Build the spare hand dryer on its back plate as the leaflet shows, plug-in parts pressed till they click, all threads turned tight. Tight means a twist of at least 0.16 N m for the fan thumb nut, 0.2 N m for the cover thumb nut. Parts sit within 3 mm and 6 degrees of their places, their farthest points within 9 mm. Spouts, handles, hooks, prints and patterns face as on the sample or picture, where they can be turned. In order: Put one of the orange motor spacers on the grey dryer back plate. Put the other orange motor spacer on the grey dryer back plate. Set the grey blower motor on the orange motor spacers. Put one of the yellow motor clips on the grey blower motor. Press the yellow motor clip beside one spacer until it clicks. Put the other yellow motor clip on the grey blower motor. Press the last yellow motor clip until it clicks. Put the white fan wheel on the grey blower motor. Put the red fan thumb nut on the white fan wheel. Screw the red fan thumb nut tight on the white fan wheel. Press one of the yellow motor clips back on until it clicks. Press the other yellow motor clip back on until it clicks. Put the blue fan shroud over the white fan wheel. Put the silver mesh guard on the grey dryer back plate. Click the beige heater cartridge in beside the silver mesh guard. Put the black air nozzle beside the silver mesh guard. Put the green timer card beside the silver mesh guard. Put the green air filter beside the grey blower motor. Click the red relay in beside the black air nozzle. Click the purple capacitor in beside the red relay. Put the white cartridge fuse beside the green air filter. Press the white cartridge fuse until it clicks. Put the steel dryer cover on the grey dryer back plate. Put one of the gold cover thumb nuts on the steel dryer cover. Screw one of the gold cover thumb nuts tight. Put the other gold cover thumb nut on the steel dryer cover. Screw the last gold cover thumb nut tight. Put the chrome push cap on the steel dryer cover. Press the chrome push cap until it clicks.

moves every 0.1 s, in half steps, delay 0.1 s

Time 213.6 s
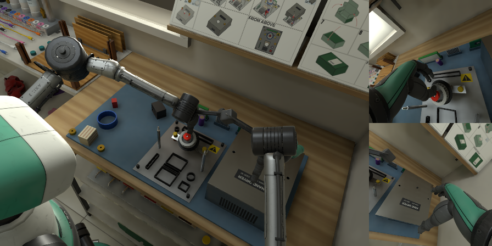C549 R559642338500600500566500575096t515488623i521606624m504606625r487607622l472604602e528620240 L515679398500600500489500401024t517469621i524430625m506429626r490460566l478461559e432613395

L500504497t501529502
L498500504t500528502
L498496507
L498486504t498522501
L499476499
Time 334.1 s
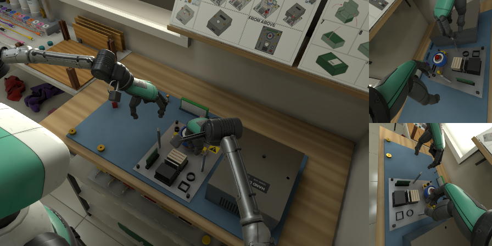C549 R522665361500600500473500596011t515534625i524560626m506560625r490540566l479539559e536631256 L486665396500600500402500482063t515492624i524414626m507414625r490460566l479461560e378619405

B507504451
B505503464
B504502479
hold
hold
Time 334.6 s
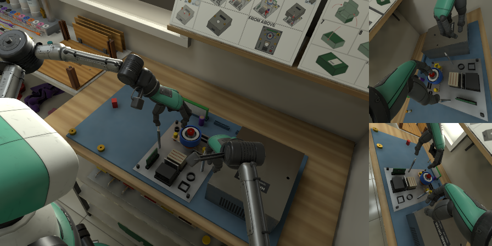C549 R530665351500600500484500599011t515534625i524560626m506560625r490540566l479539559e533631245 L499665390500600500400500493063t515492624i524414626m507414625r490460566l479461560e393619411

hold
hold
hold
hold
L504504513499494499500t500497500i499501500m500502500
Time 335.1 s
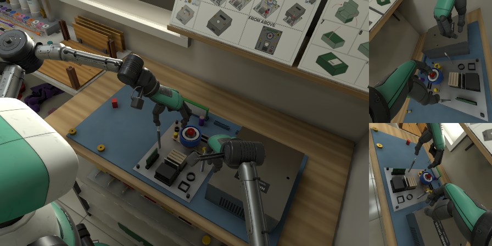C549 R530665351500600500484500599011t515534625i524560626m506560625r490540566l479539559e533631245 L499665390500600500400500493063t515492624i524414626m507414625r490460566l479461560e392619411

L506508527496486498500t500492500i499507500m500507500
L510516548494476497500t500487500i500511500m500512500
L514522567493468496500t500488500i500511500m500512500
L518526577492462494500t500489500i500512500m500512500
L519528578490460493500t500491500i500506500m500505500
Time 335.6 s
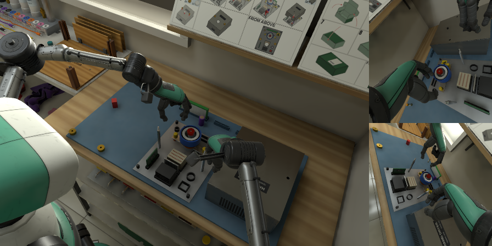C549 R530665351500600500484500599011t515534625i524560626m506560625r490540566l479539559e533631245 L502669403504600495404502471036t515479624i524427626m507428625r490460566l479461560e393622412

L519526578490460493500t500498500i500506500m500505500e507506502
L518526577492462494500t500498500i500504500m500503500
L518526577492462494500m500502500
L518528577492462494500t501492499i500505499m500504499r500500498l500500498
L516526578492460494500t500499500i500501500m500501500r499500500l501500500
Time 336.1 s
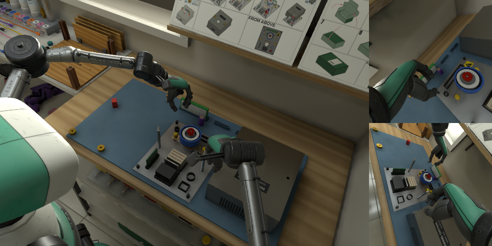C549 R530665351500600500484500599011t515534625i524560626m506560625r490540566l479539559e533631245 L507677423512599488420502439024t515473624i524435626m507433625r490460566l479461559e396624412

L518526577492460494500t500499500i500499500
L518526574492462494500r500500501l500500501e531506498
L518524571492464494500t500501500
L513518557494470494500
L508514537497480497500
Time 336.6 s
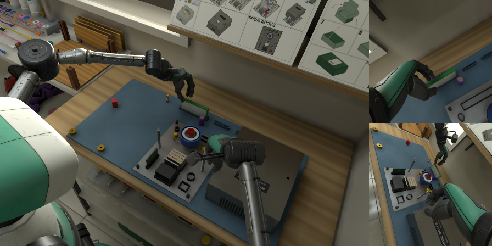C549 R530665351500600500484500599011t515534625i524560626m506560625r490540566l479539559e533631245 L511683442521597486444500417023t515472624i524434626m507434625r490460566l478461560e404627412

L504506518499490499500
hold
hold
hold
hold
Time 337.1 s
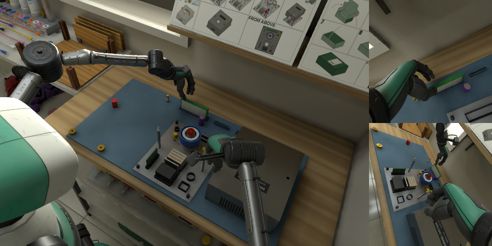C549 R530665351500600500484500599011t515534625i524560626m506560625r490540566l479539559e533631245 L512684444522597486448500415024t515473624i524434626m507434625r490460566l478461560e405628412

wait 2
L496506498
L492512497
L492522497
L496524498
L497524500
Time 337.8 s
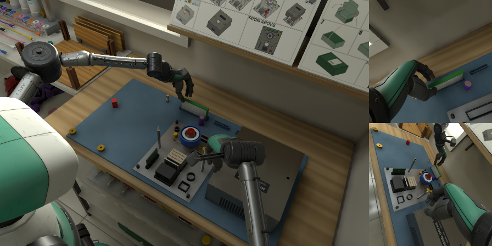C549 R530665351500600500484500599011t515534625i524560626m506560625r490540566l479539559e533631245 L511687444522597486448500415024t515473624i524434626m507434625r490460566l478461560e404628412

L500518500
L500510500
hold
L499500499
Lt500496500i500506500m500505500
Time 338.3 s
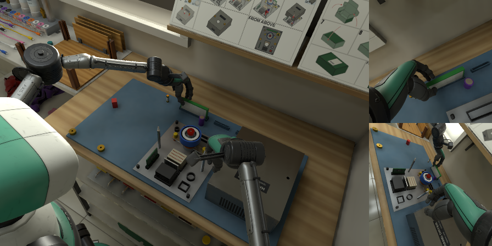C549 R530665351500600500484500599011t515534625i524560626m506560625r490540566l479539559e533631245 L511691444522597486448500415024t515473624i524434626m507434625r490460566l478461560e404630413

hold
Lt500496500i500506500m500505500
Lt500497500i500506500m500505500
L500498500t500497500i500506500m500505500
Lt500497501i500506500m500505500
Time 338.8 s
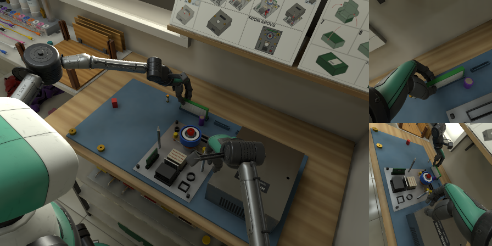C549 R530665351500600500484500599011t515534625i524560626m506560625r490540566l479539559e533631245 L511691444522597486448500415012t515468624i524441626m507441625r490460566l478461560e404630413

Lt500501500m500505500
Li500501499m500503500
Lt501492497i499505498m499503498
Lt501484495i499507497m499504497r500500497l501500497
Lt502479493i498509497m499506496
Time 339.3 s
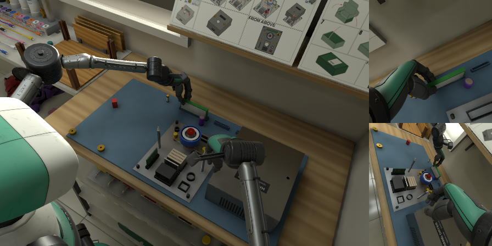C549 R530665351500600500484500599011t515534625i524560626m506560625r490540566l479539559e533631245 L511691444522597486448500415008t515468624i524445626m506444625r490460565l479461559e404630413

Lt502481494r500500497
Lm500507497r500500497l501500497
Lr500500497
Li498510496
Lr500500497l500500498
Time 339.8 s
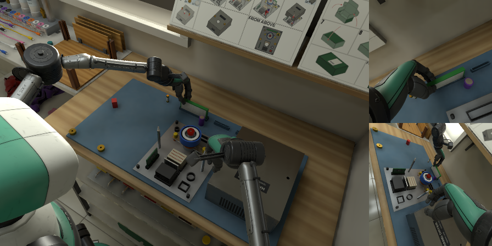C549 R530665351500600500484500599011t515534625i524560626m506560625r490540566l479539559e533631245 L511691444522597486448500415007t515466624i524445626m507444625r490460561l479461555e404630413

hold
L500494500
L499482499r500499498l500499498
L500462494
L500440489e499472496
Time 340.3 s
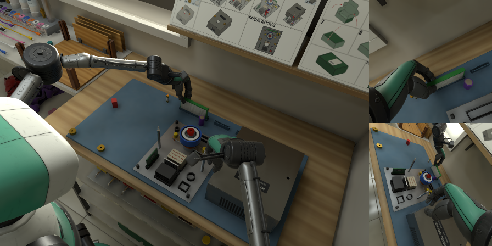C549 R530665351500600500484500599011t515534625i524560626m506560625r490540566l479539559e533631245 L511687443522597486448500415007t515467624i525445626m507444625r491460557l479460552e404629412

L502430470503502500500r499499499l500499499
L506432442
L509450417
L511474404m499508496r500498499l500499500
L511502407499502501500e512480492
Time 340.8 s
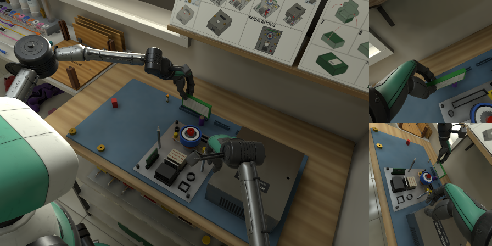C549 R530665351500600500484500599011t515534625i524560626m506560625r490540566l479539559e533631245 L512674430522597487447501415007t515467624i525445626m507444625r490459557l478459551e403623411

L511520415
L507534438
L504540460
L500540483
L499534496
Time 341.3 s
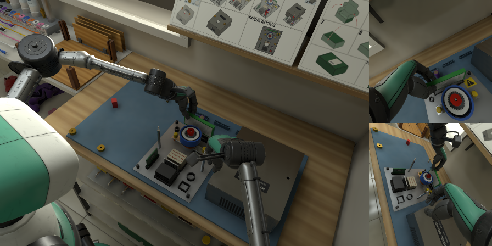C549 R530665351500600500484500599011t515534625i524560626m506560625r490540566l479539559e533631245 L514681413522597487447500415007t515467624i525445626m506444625r490457556l478458551e406622410

L500522500
hold
hold
hold
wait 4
L497504503499500496500
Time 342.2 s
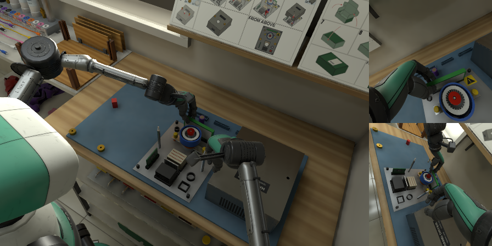C549 R530665351500600500484500599011t515534625i524560626m506560625r490540566l479539559e533631245 L514684413522597486447500415007t515467624i525445626m506444625r490457556l478458551e407623410

L496506504497498491500
L496508507497496491500
L496508507497496491500
L496508504497498494500
L499506501
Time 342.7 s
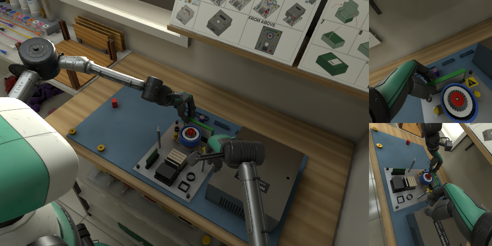C549 R530665351500600500484500599011t515534625i524560626m506560625r490540566l479539559e533631245 L514686415528595485449502414007t515467624i525445626m506444625r490457556l478458551e404625412

L501504499
L500506500
L500506500
L499508501
hold
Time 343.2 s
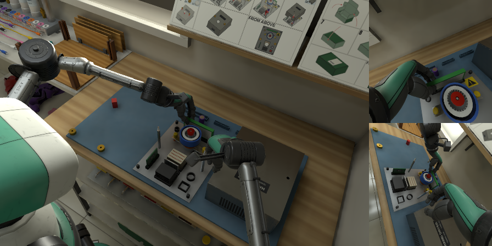C549 R530664351500600500484500599011t515534625i524560626m506560625r490540566l479539559e533631245 L514687414529595485448502414006t515467624i525445626m506445625r490457556l478458551e404626412

L499508501
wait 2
L499504501
L499500501
L500498500
L500496500
L500494500
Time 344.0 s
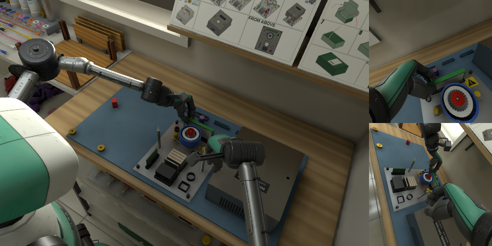C549 R530665351500600500484500599011t515534625i524560626m506560625r490540566l479539559e533631245 L514687415528595485448502414006t515467624i525445626m506444625r490457556l478458551e404626412

hold
hold
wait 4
L500500497
L501502499
L501504499
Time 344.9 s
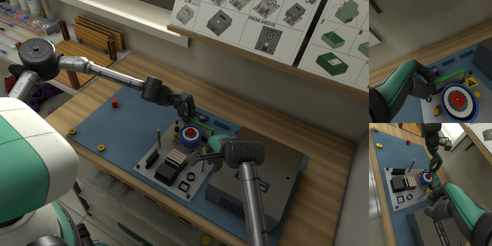C549 R530665351500600500484500599011t515534625i524560626m506560625r490540566l479539559e533631245 L514686414528595485448502414006t515467624i525445626m506444625r490457556l478458551e404625412

L500504500
L499504499
L500506500
L499508501e501494499
L499510501e501496499
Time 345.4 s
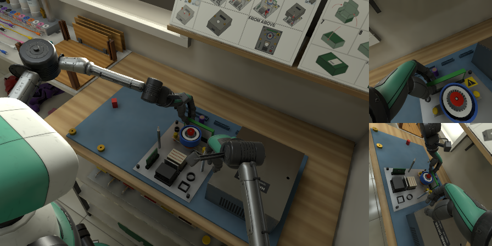C549 R530664351500600500484500599011t515534625i524560626m506560625r490540566l479539559e533631245 L514687414529595485448502414006t515467624i525445626m506444625r490457556l478458551e404625412

hold
Li497511496m499507497
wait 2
L499506501
L500502500
L500498500
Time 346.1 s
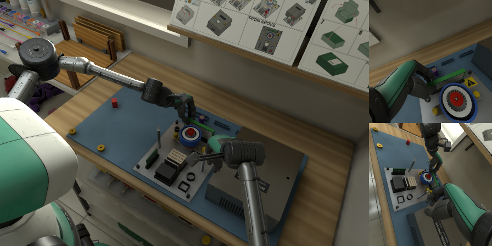C549 R530665351500600500484500599011t515534625i524560626m506560625r490540566l479539559e533631245 L514687414529595485448502414006t515467624i525445626m506445625r490457556l478458551e404625412

L499496499
L499496499
hold
hold
L500498500
hold
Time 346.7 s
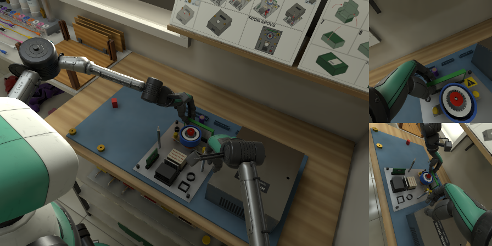C549 R530665351500600500484500599011t515534625i524560626m506560625r490540566l479539559e533631245 L514686414528595485448502414006t515467624i525445626m506444625r490457556l478458551e404625411

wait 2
L499500501500500497500
L497500503499500496500
L497504503
L499504501
L500506500
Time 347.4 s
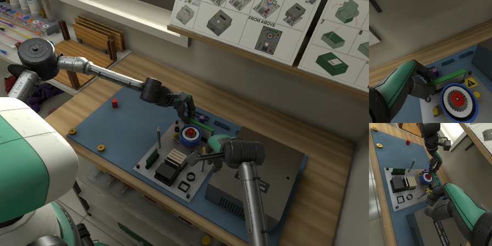C549 R530664351500600500484500599011t515534625i524560626m506560625r490540566l479539559e533631245 L514687414530594484448502414006t515467624i525445626m506444625r490457556l478458551e403625412

hold
L499508501
L499510501
hold
hold
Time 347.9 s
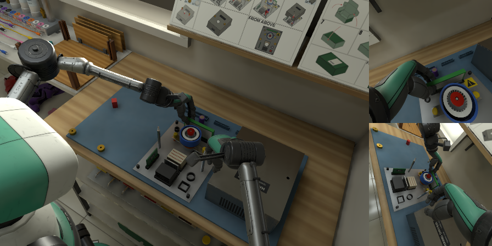C549 R530664351500600500484500599011t515534625i524560626m506560625r490540566l479539559e533631245 L514687414531594484448503414006t515467624i525445626m506444625r490457556l478458551e403626412

hold
L499506501
L499502501
L500498500
L500494500
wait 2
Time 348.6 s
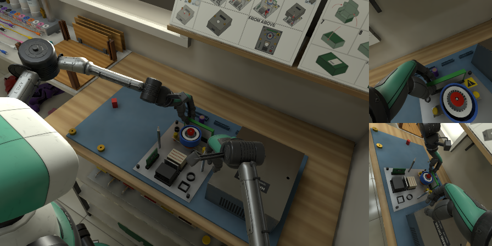C549 R530665351500600500484500599011t515534625i524560626m506560625r490540566l479539559e533631245 L514686414530594484448502414006t515467624i525445626m506444625r490457556l478458551e403626412

hold
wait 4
L499500501500498500500i496512495
hold
L499502501
L499504501i498511495
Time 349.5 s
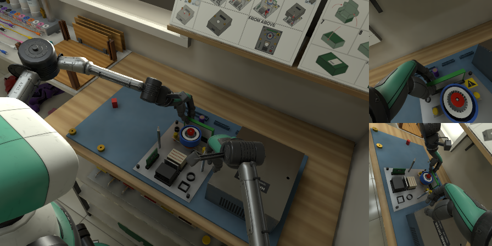C549 R530665351500600500484500599011t515534625i524560626m506560625r490540566l479539559e533631245 L514686415530594484449502414007t515467624i523445626m506444625r490457556l478458551e403625412

L499506501
L500506500
L500508500
L500510500
L499510501
hold
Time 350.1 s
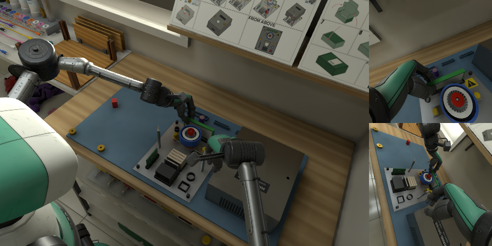C549 R530664351500600500484500599011t515534625i524560626m506560625r490540566l479539559e533631245 L514687415531594485449502414006t515467624i523445625m506445625r490457556l478458551e403626412

hold
L500506500
L500502500
L500498500
L500496500
hold
L499496499
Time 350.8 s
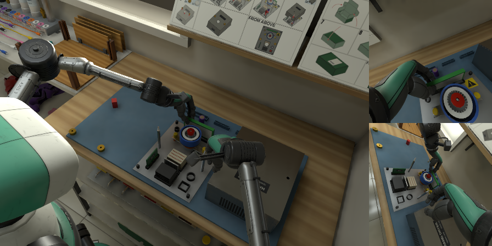C549 R530665351500600500484500599011t515534625i524560626m506560625r490540566l479539559e533631245 L514687415530594484449502414007t515467624i523445625m506444625r490457556l478458551e403626412

hold
hold
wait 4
L503500500500502500500
hold
L501500499500504500500t501483494i498511496
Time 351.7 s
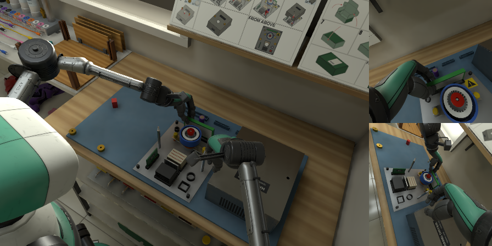C549 R530665351500600500484500599011t515534625i524560626m506560625r490540566l479539559e533631245 L514686415530594484449502414007t515467624i523445625m506444625r490457556l478458551e403626412

L501502499
L500504500
L500506500
L499508499
L499510499
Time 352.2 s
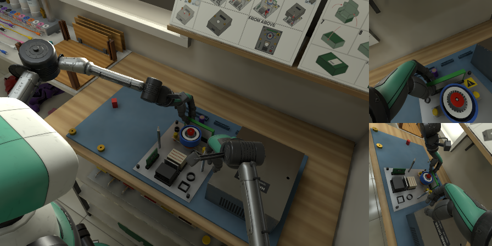C549 R530664351500600500484500599011t515534625i524560626m506560625r490540566l479539559e533631245 L515687414530594484447502415006t514467624i523445626m506444625r490457556l478458551e404626412

L499510501
L499510501
hold
hold
L499506501
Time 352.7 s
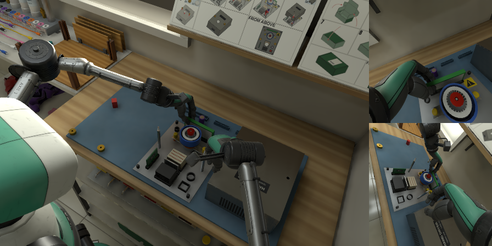C549 R530665351500600500484500599011t515534625i524560626m506560625r490540566l479539559e533631245 L515687414530594484447503415006t514467624i523445626m506444625r490457556l478458551e403626412

L500502500e506492497
L500498500
L500496500
L500494500
hold
hold
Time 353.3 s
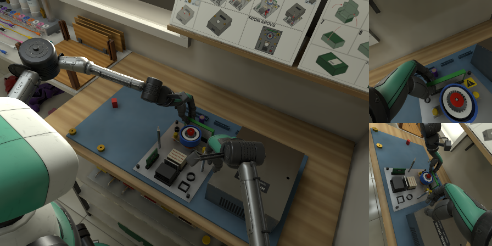C549 R530665351500600500484500599011t515534625i524560626m506560625r490540566l479539559e533631245 L515686414530594484447502415007t514467624i523445626m506444625r490457556l478458551e404625412

hold
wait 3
L500500500500498500500
hold
L499502501500496500500
hold
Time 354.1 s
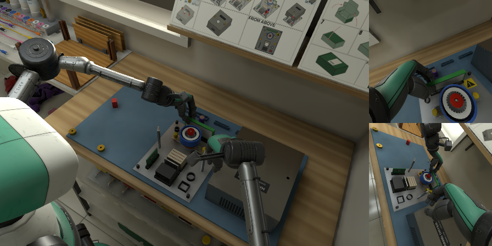C549 R530665351500600500484500599011t515534625i524560626m506560625r490540566l479539559e533631245 L515686415530594484449502414007t514467624i523445626m506444625r490457556l478458551e404625412

L499502501500498500500
L500504500
L500506500
L499506499
L497508500
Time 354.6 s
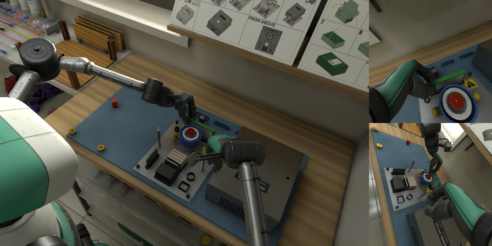C549 R530664351500600500484500599011t515534625i524560626m506560625r490540566l479539559e533631245 L515687414530594485449502414006t514467624i523445626m506444625r490457556l478458551e404625412

L499510501
hold
L499510501
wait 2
L500506500
L500502500
L500498500
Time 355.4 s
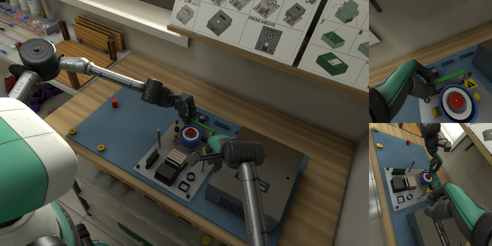C549 R530665351500600500484500599011t515534625i524560626m506560625r490540566l479539559e533631245 L515687414531594485450502414006t514467624i523445626m506444625r490457556l478458551e404625412

L500496500
hold
L499496499
hold
hold
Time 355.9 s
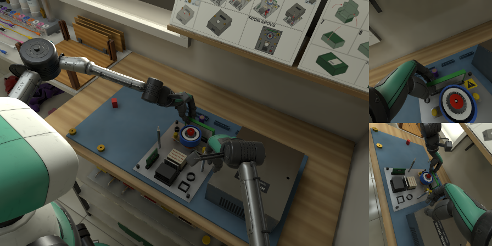C549 R530665351500600500484500599011t515534625i524560626m506560625r490540566l479539559e533631245 L515686414530594484450502414006t514467624i523445626m506444625r490457556l478458551e404625412

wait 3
L496500501
L493500501
L494502500
L497504500
L500506500500498500500
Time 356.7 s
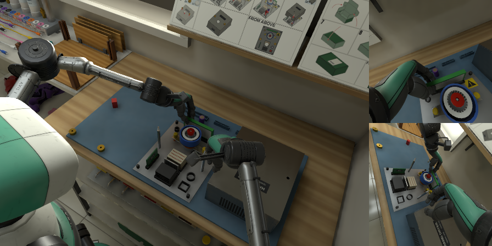C549 R530665351500600500484500599011t515534625i524560626m506560625r490540566l479539559e533631245 L514687414530594485450502414006t514467624i523445626m506444625r490457556l478458551e403625412

L500506500
L500508500
L499510501
hold
hold
L500506500
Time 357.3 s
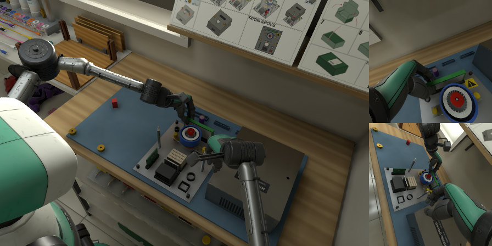C549 R530664351500600500484500599011t515534625i524560626m506560625r490540566l479539559e533631245 L514687414531594485450502413006t514467624i523446626m506444625r490457556l478458551e404626412

L500502500
L501498501
L501496501
L500496500
L500496497
hold
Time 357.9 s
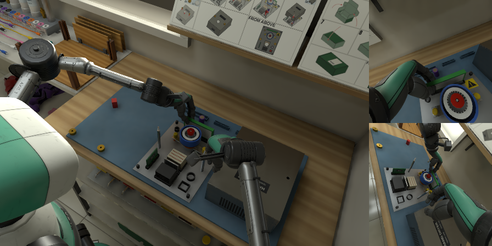C549 R530665351500600500484500599011t515534625i524560626m506560625r490540566l479539559e533631245 L514687415530594485450502413007t514467624i523445626m506444625r490457556l478458551e404626412

Lt503483495m500508496
hold
hold
hold
hold
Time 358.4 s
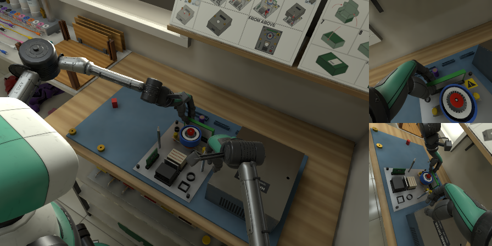C549 R530665351500600500484500599011t515534625i524560626m506560625r490540566l479539559e533631245 L514686414530594485450502413007t514467624i523445626m506444625r490457556l478458551e404625412

L500500497
L502502496
L500504497
L500504500
L500506500
L500506500
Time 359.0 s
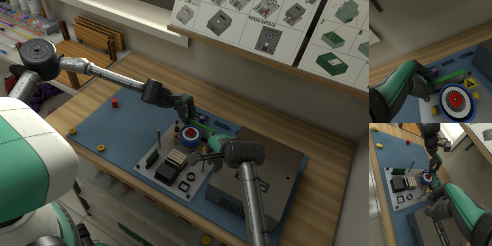C549 R530665351500600500484500599011t515534625i524560626m506560625r490540566l479539559e533631245 L514687414530594485450502413007t515467624i523445626m506445625r490457556l478458551e404626412

L500506500
hold
hold
hold
L500506503
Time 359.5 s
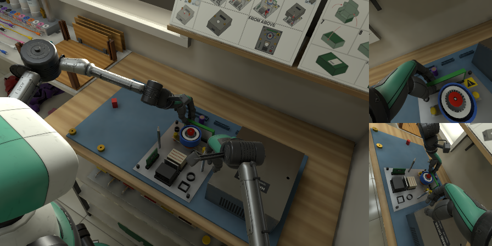C549 R530665351500600500484500599011t515534625i524560626m506560625r490540566l479539559e533631245 L514688414530594485450502413007t515467624i523445626m506445625r490457556l478458551e404626412

L498510504
L498512504
L499508501
L500508500e501494499
hold
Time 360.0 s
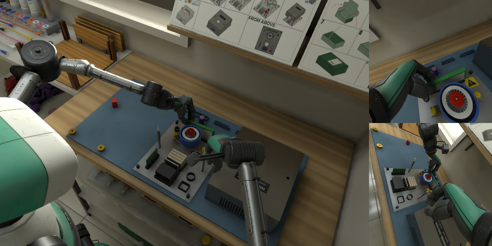C549 R530664351500600500484500599011t515534625i524560626m506560625r490540566l479539559e533631245 L514689414531594485450502413006t515467624i523445626m506445625r490457556l478458551e404626412

hold
hold
L499504501
L497502503
L497504503
L499508501
